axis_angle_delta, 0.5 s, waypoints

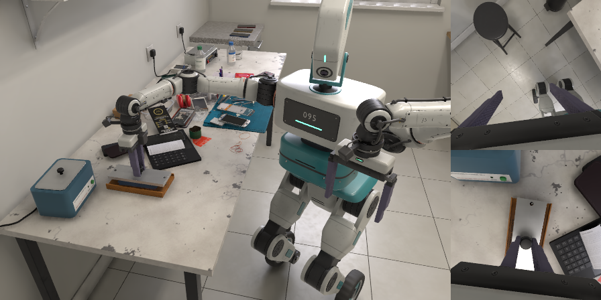R 525 -452 64, 0 0 -100, -88 -48 0, 29. L 351 267 210, 0 0 -100, 0 -100 0, 128. Base. Camera 1107 525 854, -61 -57 -54, -68 73 -1

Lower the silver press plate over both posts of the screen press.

right position: 0.0 0.0 -1.8; rotation: 0.82 -0.57 -0.06 0.3; gripper: 5.2
left position: 0.0 -0.1 0.1; rotation: -0.72 -0.69 0.06 0.1
base: 0.0 0.0 0.0
